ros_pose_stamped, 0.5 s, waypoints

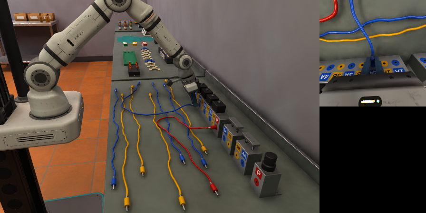R 702 27 895, 32 -3 -95, 6 100 -1, 13. Base. Camera 303 -938 1377, 20 88 -44, 98 -22 1
pose: {position: {x: 0.7019, y: 0.0266, z: 0.8948}, orientation: {x: 0.031, y: 0.986, z: -0.008, w: 0.162}}
gripper: {position: 0.0129}
base: {forward: 0.0000, left: 0.0000, turn_left: 0.000}

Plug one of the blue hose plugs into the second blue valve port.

pose: {position: {x: 0.7251, y: 0.0256, z: 0.8958}, orientation: {x: 0.031, y: 0.985, z: -0.007, w: 0.168}}
gripper: {position: 0.0000}
base: {forward: 0.0001, left: 0.0000, turn_left: 0.000}
